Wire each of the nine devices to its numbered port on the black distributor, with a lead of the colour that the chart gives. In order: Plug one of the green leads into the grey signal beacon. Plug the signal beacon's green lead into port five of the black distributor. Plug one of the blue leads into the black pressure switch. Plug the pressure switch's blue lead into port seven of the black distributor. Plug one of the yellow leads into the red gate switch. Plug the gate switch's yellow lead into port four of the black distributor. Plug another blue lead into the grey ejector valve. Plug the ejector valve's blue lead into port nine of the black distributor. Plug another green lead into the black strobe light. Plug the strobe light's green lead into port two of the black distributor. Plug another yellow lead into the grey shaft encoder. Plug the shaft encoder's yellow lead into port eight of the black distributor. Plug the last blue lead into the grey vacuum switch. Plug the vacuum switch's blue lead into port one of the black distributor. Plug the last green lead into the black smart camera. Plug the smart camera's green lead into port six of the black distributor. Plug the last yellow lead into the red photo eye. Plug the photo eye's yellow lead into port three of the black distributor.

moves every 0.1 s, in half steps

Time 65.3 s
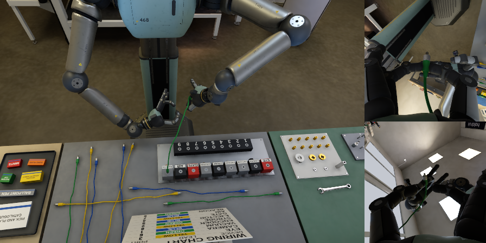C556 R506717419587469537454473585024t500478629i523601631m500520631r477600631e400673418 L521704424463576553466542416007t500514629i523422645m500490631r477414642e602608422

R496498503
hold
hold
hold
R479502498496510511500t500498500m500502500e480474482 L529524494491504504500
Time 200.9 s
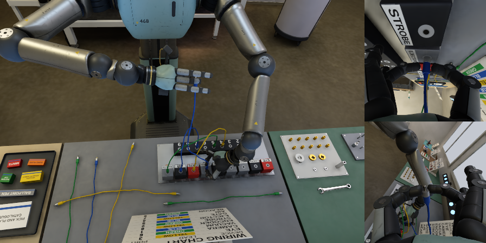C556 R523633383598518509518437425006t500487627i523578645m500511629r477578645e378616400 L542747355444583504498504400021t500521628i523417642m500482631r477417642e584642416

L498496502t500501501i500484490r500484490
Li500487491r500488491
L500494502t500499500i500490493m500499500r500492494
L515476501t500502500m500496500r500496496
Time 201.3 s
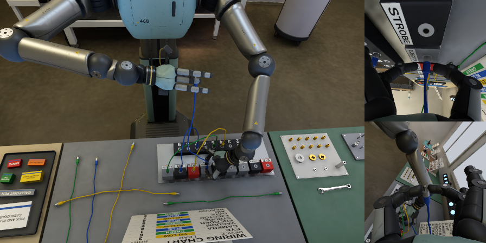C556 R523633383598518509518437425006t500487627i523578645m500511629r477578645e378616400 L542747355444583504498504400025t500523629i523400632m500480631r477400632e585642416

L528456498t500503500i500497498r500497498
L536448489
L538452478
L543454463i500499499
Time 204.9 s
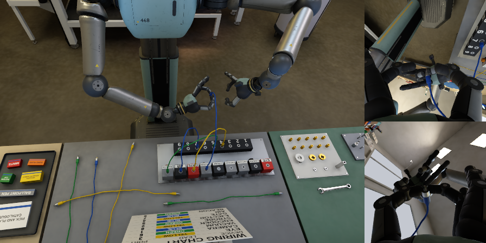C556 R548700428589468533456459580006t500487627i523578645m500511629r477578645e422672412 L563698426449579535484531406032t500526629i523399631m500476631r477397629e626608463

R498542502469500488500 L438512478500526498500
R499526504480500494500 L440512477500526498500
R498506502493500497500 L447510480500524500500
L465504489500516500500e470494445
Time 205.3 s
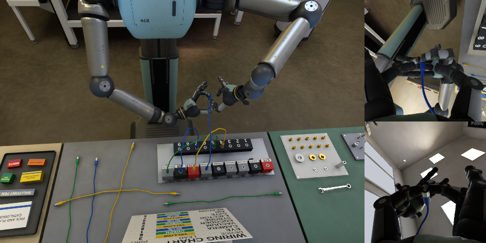C556 R548706428587468537454474585006t500487627i523578645m500511629r477578645e427674414 L551702421457579544467531411032t500526629i523399631m500476631r477397629e618608444

R498498502 Le487494478
L498498502498500500500
hold
hold
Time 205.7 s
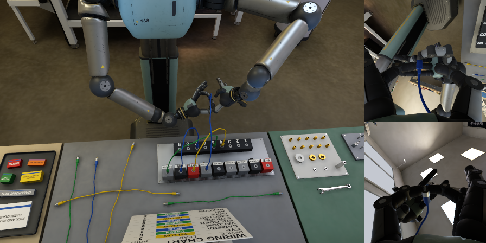C556 R549706428587468538454474585006t500487627i523578645m500511629r477578645e427675414 L549702420458579545464531412032t500526629i523399631m500476631r477397629e617607442

hold
hold
hold
hold
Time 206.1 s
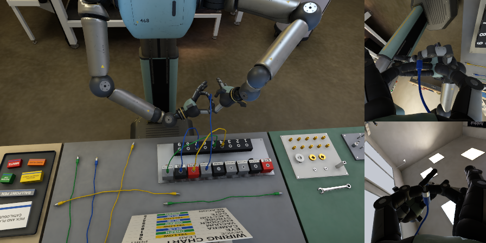C556 R548706428587468537454474585006t500487627i523578645m500511629r477578645e427675414 L549702420458579545464531412032t500526629i523399631m500476631r477397629e617607442

hold
hold
L490502512502500498500
L482506524503500495500
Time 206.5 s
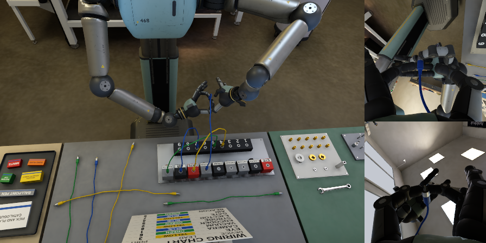C556 R548706428587468537454473585006t500487627i523578645m500511629r477578645e427674414 L548702422459579545465532412032t500526629i523399631m500476631r477397629e617607442

L479506529505500495500
L479506527505500495500
L485502517
hold
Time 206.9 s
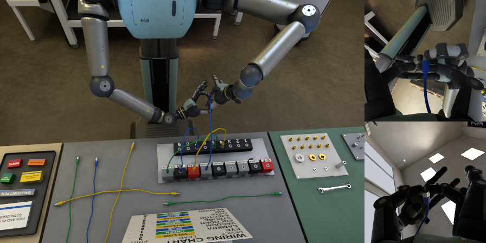C556 R548706428587468537454474585006t500487627i523578645m500511629r477578645e427675414 L545703426461579548465535413032t500526629i523399631m500476631r477397629e616608440

L498498502
Lt500498500i500498498m500502500
Lt500495500m500505500
Lt500495500
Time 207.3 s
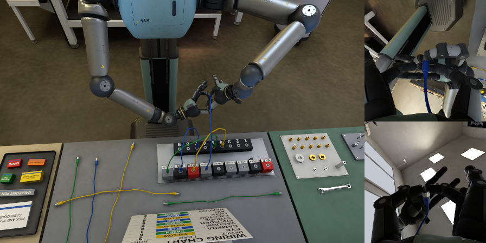C556 R548706428587468537454474585006t500487627i523578645m500511629r477578645e427675414 L545703426461579548465535413027t500524629i523400631m500478631r477397629e617608441

Lm500505500
Lt500497500m500505500
Lm500505500
Lt500497500m500505500
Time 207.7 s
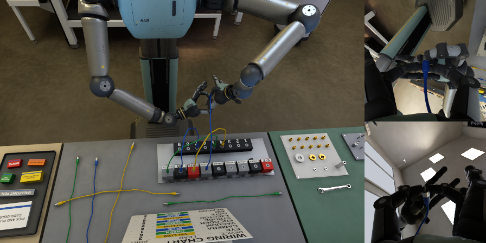C556 R548706428587468537454474585006t500487627i523578645m500511629r477578645e427675414 L545703426461579548465535413019t500520629i523400631m500484631r477397629e617608441

Lt500497500m500505500
Lt500496500m500505500
Lt500496500m500505500
Lt500496500m500505500
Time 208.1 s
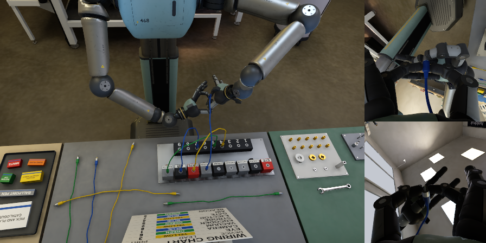C556 R548706428587468537454474585006t500487627i523578645m500511629r477578645e427675414 L545703426461579548465535413010t500517630i523400631m500489631r477397629e617608441

Lt500496500m500500499
Lt500497498i500498498m500505497
Lt500491493i500501500m500516489r500504503
Lt500486489i500504503m500525481r500506505
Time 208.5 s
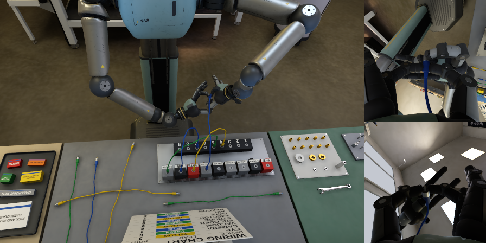C556 R548706428587468537454474585006t500487627i523578645m500511629r477578645e427675414 L545703426461579548465535413007t500515629i523402633m500490630r477399631e617608441

Lt500485489i500506505m500526480r500506505
Lt500484490i500505504m500527480r500506505
Li500503502r500506505
Lt500484489i500503502r500507505
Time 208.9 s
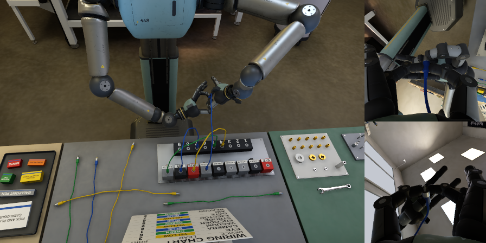C556 R548706428587468538454474585006t500487627i523578645m500511629r477578645e427674414 L545703426461579548465535413007t500515629i523409639m500490631r477406636e617608441

Lm500527479r500507505
Li500503502
Li500503502r500505503
hold
hold
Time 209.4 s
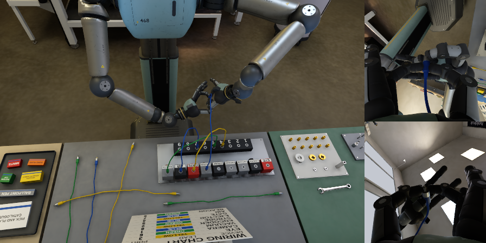C556 R548706428587468538454474585006t500487627i523578645m500511629r477578645e427674414 L545703426461579548465535413007t500515629i523412641m500490631r477414642e617608441

L496500499r500503501
hold
Rt500514493m500475482 L498498500r500503502
Li500501500r500505502
hold
